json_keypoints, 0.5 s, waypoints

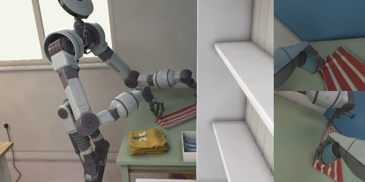R 525 72 819, 3 2 -100, 64 77 4, 0, tips 20 53 151, 36 60 153, 6 65 153. L 800 377 817, 1 1 -100, -63 -77 -1, 0, tips 22 -52 152, 32 -67 154, 5 -64 152. Base. Camera 907 -1690 1685, -26 90 -35, 96 26 -7
{"right": {"points": [521.9, 69.2, 938.7, 519.0, 64.4, 818.4, 531.7, 79.8, 819.1], "thumb": [20.4, 53.2, 151.4], "index": [35.6, 59.6, 153.4], "middle": [6.3, 64.9, 153.3]}, "left": {"points": [798.8, 376.4, 936.5, 793.6, 369.4, 816.4, 806.3, 384.8, 816.6], "thumb": [21.6, -52.0, 151.9], "index": [31.7, -66.8, 153.8], "middle": [5.4, -64.2, 152.2]}, "base": [0.0, 0.0, 0.000]}

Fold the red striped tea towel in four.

{"right": {"points": [529.2, 68.3, 928.5, 523.8, 61.8, 808.4, 536.5, 77.2, 808.7], "thumb": [25.4, 76.8, 140.7], "index": [28.6, 45.5, 146.1], "middle": [6.6, 56.9, 149.6]}, "left": {"points": [805.0, 370.9, 925.9, 799.1, 363.4, 805.9, 811.9, 378.8, 806.0], "thumb": [24.9, -77.1, 141.1], "index": [29.3, -49.6, 145.8], "middle": [6.2, -59.1, 149.8]}}
